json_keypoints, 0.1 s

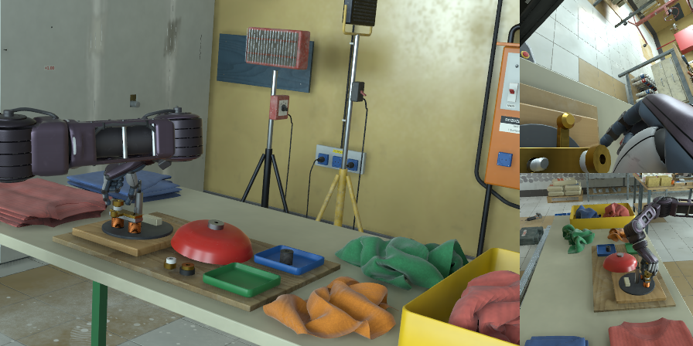R 500 3 101, 17 19 -97, -73 68 0, 18, tips 12 17 104, 13 61 106, 6 36 62, -9 34 55, -18 33 50. Base. Camera -644 -1062 505, 84 51 -20, 53 -84 7
{"arm": {"points": [479.6, -20.0, 217.2, 514.3, -10.4, 101.1, 486.1, 15.7, 101.2], "thumb": [12.4, 17.5, 104.3], "index": [12.8, 60.7, 105.7], "middle": [5.7, 36.2, 61.8], "ring": [-8.5, 33.9, 55.5], "little": [-17.8, 33.3, 49.8]}, "base": [0.0, 0.0, 0.000]}

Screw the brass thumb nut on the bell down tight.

{"arm": {"points": [480.1, -19.8, 217.8, 513.4, -8.9, 101.7, 487.7, 15.0, 101.9], "thumb": [12.4, 20.5, 104.3], "index": [12.8, 55.7, 104.7], "middle": [5.7, 36.3, 61.9], "ring": [-8.6, 33.9, 55.6], "little": [-18.3, 33.4, 49.1]}, "base": [0.1, 0.0, 0.000]}
